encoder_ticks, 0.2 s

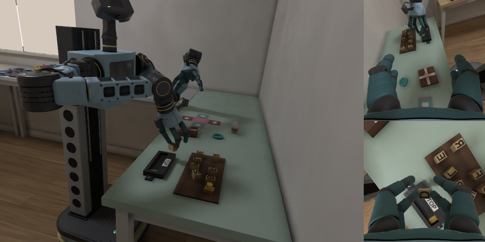R joints 94 71 -91 119 -83 69 -102, 457 -207 80, 21 34 -92, 86 -51 1, 34, tips 19 -25 131, 19 25 131, -19 19 132, -19 -20 132. L joints 35 36 -9 128 -86 91 -126, 396 81 208, 12 -82 -56, -97 3 -26, 112, tips 19 66 131, 19 -66 131, -19 -66 131, -19 66 131. Torso joints 576. Camera 680 -917 428, -27 90 -35, 95 31 8
3122,2861,1009,3406,1101,2830,883,34,19,-25,131,19,25,131,-19,19,132,-19,-20,132,2449,2456,1941,3507,1074,3083,610,112,19,66,131,19,-66,131,-19,-66,131,-19,66,131,576

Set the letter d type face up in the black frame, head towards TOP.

3097,2870,1026,3384,1203,2877,593,34,19,-25,131,19,25,131,-19,4,127,-19,-4,127,2449,2456,1941,3507,1073,3083,610,112,19,66,131,19,-66,131,-19,-66,131,-19,66,131,576
